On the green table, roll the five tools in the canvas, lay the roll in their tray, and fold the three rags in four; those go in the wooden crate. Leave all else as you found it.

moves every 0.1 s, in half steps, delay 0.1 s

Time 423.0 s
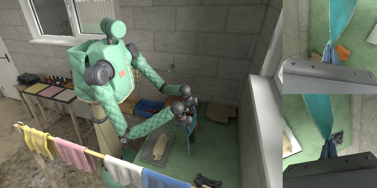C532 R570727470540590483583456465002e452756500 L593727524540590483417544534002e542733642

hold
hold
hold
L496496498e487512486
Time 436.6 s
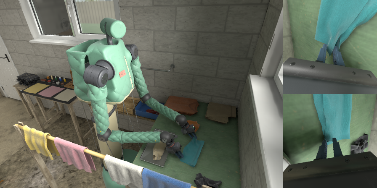C532 R561793473556580477574439470018e407760509 L599793520556580476426560531020e493756634

R488468503505500513500 L476468509506500511500
R497460501507500518500 L480460507507500518500e515498485
R505452498508500521500 L484452506508500523500e523496477
R508452497509500524500 L487450505509500524500
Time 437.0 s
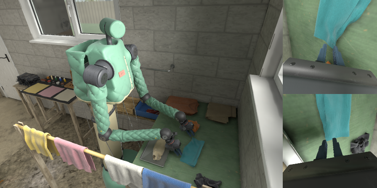C532 R559785473547586481580450467018e412760509 L593785522546587480420550533020e494756633

R516452494512500527500 L495448502512500527500
R524456491512500529500 L504454495513500530500
R536460487513500532500 L516460487513500532500
R544464484513500532500e627486478 L524464484513500530500
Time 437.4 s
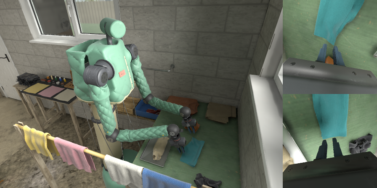C532 R563777472531594487587467464018e425760506 L594777522530595487413532537020e501755627

R533474490508500521500e588488488 L517476490509500519500
L504488495
hold
R493494501
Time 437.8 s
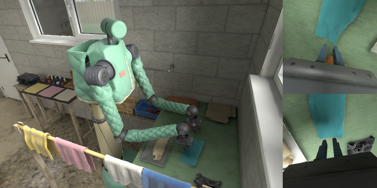C532 R569774470519598492591480463018e441758504 L597774520519598492410520538020e509752619

hold
hold
R502502496 L503502497
R502502496
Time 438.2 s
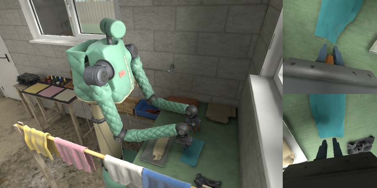C532 R568773470519598492590479463018e441758504 L597773520519598492410521538020e509752619

R498500499 L500498500
hold
L497496501
hold
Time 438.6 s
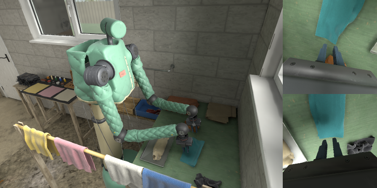C532 R568774470519598492590479463018e441759504 L597774520519598492410521538020e510752619

R502496490
R511494464498500499500
R520490439
R522488429 L498498499
